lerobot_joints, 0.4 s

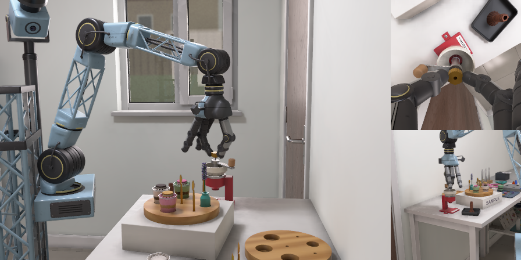R joints 26 16 -14 92 5 72 -164, 561 -379 183, 1 1 -100, -53 85 1, 20, tips 0 -24 175, 30 104 173, 0 20 177, -30 99 175. Torso joints 303. Camera 222 -1555 417, 23 96 -14, 97 -23 -1
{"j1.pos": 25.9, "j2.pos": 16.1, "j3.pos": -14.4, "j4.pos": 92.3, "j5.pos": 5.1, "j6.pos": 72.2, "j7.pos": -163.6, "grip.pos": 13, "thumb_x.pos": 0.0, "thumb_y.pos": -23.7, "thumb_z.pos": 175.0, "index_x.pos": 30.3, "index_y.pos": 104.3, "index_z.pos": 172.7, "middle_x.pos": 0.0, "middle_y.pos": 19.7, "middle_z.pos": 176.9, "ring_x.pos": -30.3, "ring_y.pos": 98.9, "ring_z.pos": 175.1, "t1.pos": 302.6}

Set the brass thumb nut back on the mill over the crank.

{"j1.pos": 25.9, "j2.pos": 16.4, "j3.pos": -14.4, "j4.pos": 93.0, "j5.pos": 5.2, "j6.pos": 71.3, "j7.pos": -163.7, "grip.pos": 4, "thumb_x.pos": 0.0, "thumb_y.pos": -13.7, "thumb_z.pos": 171.6, "index_x.pos": 30.3, "index_y.pos": 107.0, "index_z.pos": 170.6, "middle_x.pos": 0.0, "middle_y.pos": 4.8, "middle_z.pos": 171.6, "ring_x.pos": -30.3, "ring_y.pos": 98.8, "ring_z.pos": 175.2, "t1.pos": 302.7}
